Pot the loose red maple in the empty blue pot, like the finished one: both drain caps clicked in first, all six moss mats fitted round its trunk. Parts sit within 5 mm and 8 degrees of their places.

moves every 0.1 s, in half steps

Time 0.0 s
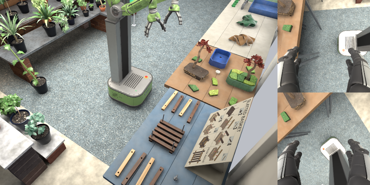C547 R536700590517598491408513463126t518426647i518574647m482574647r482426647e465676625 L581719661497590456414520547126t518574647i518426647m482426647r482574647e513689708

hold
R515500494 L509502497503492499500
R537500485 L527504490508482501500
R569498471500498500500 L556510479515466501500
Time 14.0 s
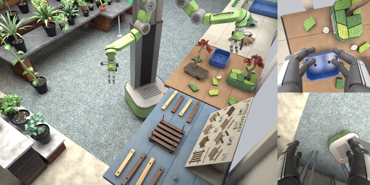C547 R451783553499600499505501600126t518426647i518574647m482574647r482426647e508695596 L688718561517597482430500429045t518531647i518470647m482469647r482530646e617681613

B513457499
B515451499
B517446499
B518442499
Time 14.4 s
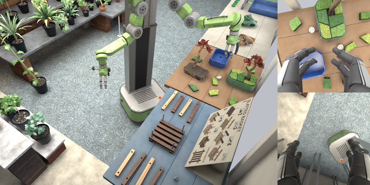C547 R436783538500600500505500600126t518426647i518574647m482574647r482426647e494695581 L673718545518597483429500429045t518531647i518470647m482469647r482530646e602681598

B519438499
B520435499
B521433499
B521432499
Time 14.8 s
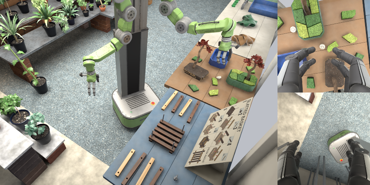C547 R415783519500600500506500600126t518426647i518574647m482574647r482426647e474695562 L653718525518597483429500429045t518531647i518470647m482469647r482530646e582681579

B520433499
B520434499
B519436499
B518440499
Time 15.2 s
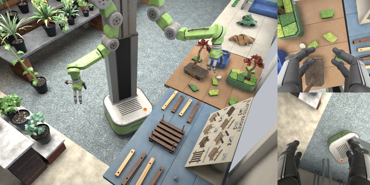C547 R394784498500600500506500600126t518426647i518574647m482574647r482426647e453695542 L631717504518597483429500430045t518531647i518470647m482469647r482530646e561681558

B517445499
B516450499
B514455499
B512462499
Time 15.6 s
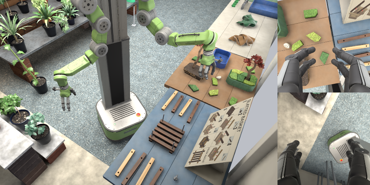C547 R377784483500600500506500600126t518426647i518574647m482574647r482426647e436695526 L615717488518597483429501430045t518531647i518470647m482469647r482530646e545681542

B509469499
B507477500
B504485500
hold
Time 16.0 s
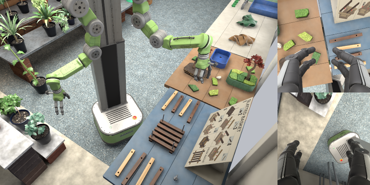C547 R369784475500600500506500600126t518426647i518574647m482574647r482426647e429695519 L606717480518597483429501430045t518531647i518470647m482469647r482530646e537681535

hold
hold
hold
hold
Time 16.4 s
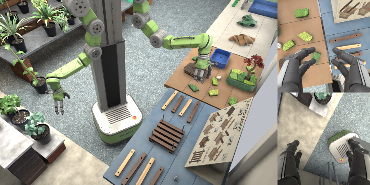C547 R370783476500600500506500600126t518426647i518574647m482574647r482426647e428695519 L607718481517597482429500430045t518531647i518470647m482469647r482530646e537681535

hold
hold
hold
L499498504
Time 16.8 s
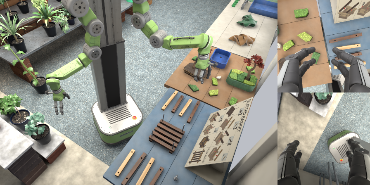C547 R369784476500600500506500600126t518426647i518574647m482574647r482426647e428695519 L607718480518597483429500430045t518531647i518470647m482469647r482530646e537681535

hold
hold
L515506518499492497500
L537514536495482496500
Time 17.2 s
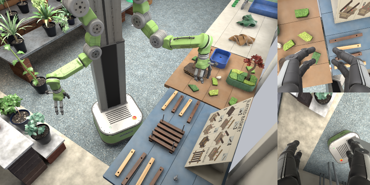C547 R370783476500600500507500600126t518426647i518574647m482574647r482426647e428695519 L607718481518597482429500430045t518531647i518470647m482469647r482530646e537681535

L560522560494472494500
L579528577493464489500
L589534587494458487500
L591536586494454487500
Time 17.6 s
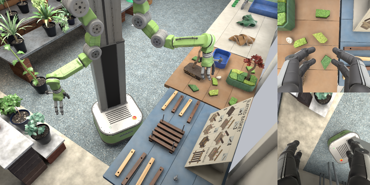C547 R369783476500600500506500600126t518426647i518574647m482574647r482426647e428695519 L624724496528595484449500414045t518531647i518470647m482469647r482530646e539683540

L590538583496450488500
L591540579496446488500
L593542576498442489500
L593544574499440489500
